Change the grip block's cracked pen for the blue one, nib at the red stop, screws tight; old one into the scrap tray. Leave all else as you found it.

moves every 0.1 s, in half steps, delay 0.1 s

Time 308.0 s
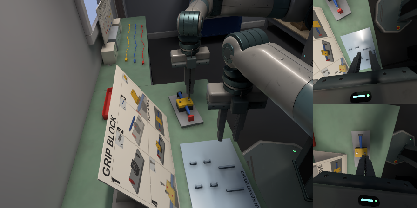C540 R521626414500600500599500512003e554566492 L538618346500600500600500492030e571558268

R511498508500362500500e499512504
R509498508500360500500e501510506
R507498509500360500500e501508506
R505498509500360500500e500508502
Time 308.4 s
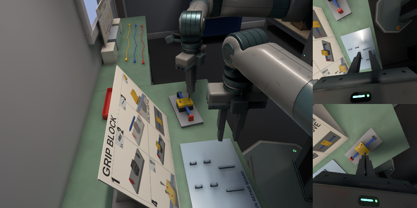C540 R522626415500600500557500582003e555567493 L538618346500600500600500492030e571558268

R503498509500362500500e501510506
R503498509500374500500e501512506
R503500509500400500500e500510502
R501502506500432500500e501506504
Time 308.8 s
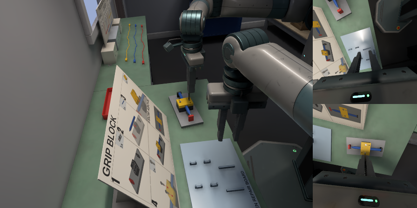C540 R522626416500600500478500598003e555569494 L538618346500600500600500492030e571558268

R502508502
R502508502500486500500
R502506500
hold
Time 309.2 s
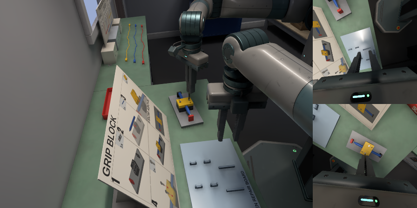C540 R522627417500600500450500587003e555570495 L538618346500600500600500492030e571558268

hold
R504498501500528500500
R504498499500558500500
R505498497500594500500
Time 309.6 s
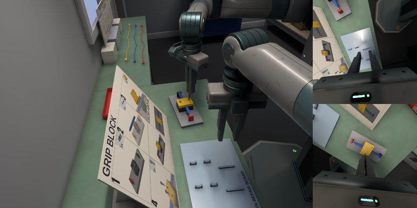C540 R522628417500600500453500588003e555570495 L538618346500600500600500492030e571558268

R503498494500618500500
R503498492500632502500e498494489
R501498492500638502500e498492489
R499498494500638500500e499490492
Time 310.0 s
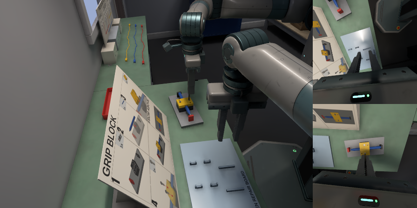C540 R522628416500600500515500599003e555570494 L538618346500600500600500492030e571558268

R497498495498640500500
R496498497498640500500
R494498497500640500500
R494498499500640500500e498494489
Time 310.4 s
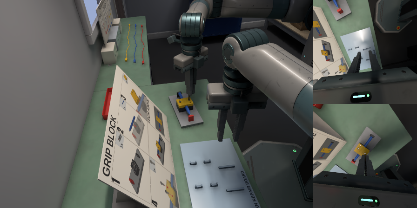C540 R522628414500600500584500554003e555568493 L538618346500600500600500492030e571558268

R494498501500638500500
R495498503500638500500
R495498505500638500500e499492494
R495498507500640500500
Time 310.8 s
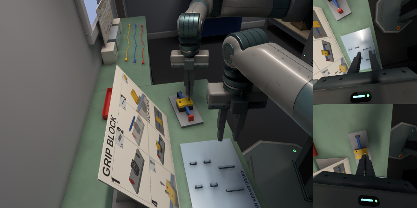C540 R520628414499600500596500473003e554567492 L538618346500600500600500492030e571558268

R497498508500640500500
R498498510500640500500e502492502
R500498510500640500500e502490502
R502498511500640500500e502490502
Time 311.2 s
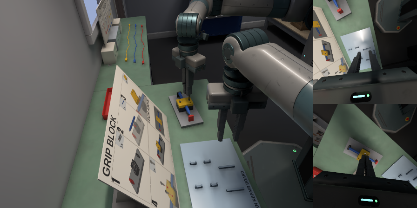C540 R519628415499600500544500410003e555566493 L538618346500600500600500492030e571558268

R504498511500638500500e503492507
R506498511498638500500e501492504
R509498510498638498500e501492504
R509498508498640498500e502488502
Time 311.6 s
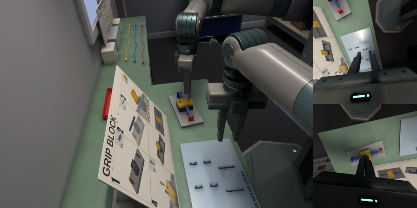C540 R519628417499600500462500408003e555564494 L538618346500600500600500492030e571558268

R511498506500640498500
R512498504500638500500e504476501
R512498504500620500500e505462497
R510498502500598500500e505462495
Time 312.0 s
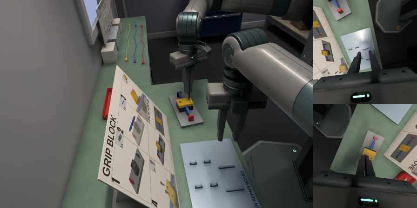C540 R520628418500600500405500467003e556561495 L538618346500600500600500492030e571558268

R506492501500558500500
R504488501500518500500
R502486502500472500500
R500488502498436500500
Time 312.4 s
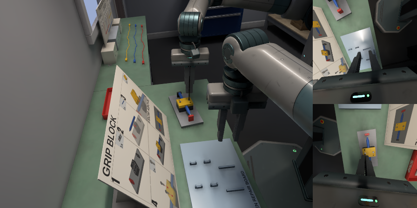C540 R521628418499600500400499509003e557555495 L538618346500600500600500492030e571558268

R496496501500404500500
R494500499500382500500
R494500497500368500500e494518489
R495498495500362500500
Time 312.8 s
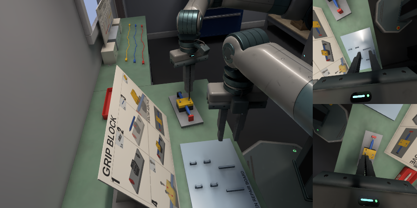C540 R520626418500600500408500461003e556558495 L538618346500600500600500492030e571558268

R497498493500360500500
R499498494500360500500
R501498494500362502500e496512489
R501498494500362502500
